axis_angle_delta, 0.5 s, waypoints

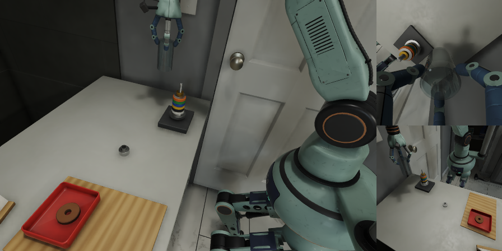R 513 -246 288, 1 0 -100, 30 -95 1, 54, tips 0 -33 146, 31 19 146, -31 18 146. Base. Camera 282 487 521, 11 -78 -62, -96 -23 13

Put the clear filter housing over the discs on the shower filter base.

position: -8.0 6.3 1.3; rotation: -0.01 0.03 1.00 18.9; gripper: 3.9; thumb: 0.0 1.4 -0.4; index: -1.6 -1.0 -0.6; middle: 1.6 -1.0 -0.6
base: 0.0 0.0 0.0
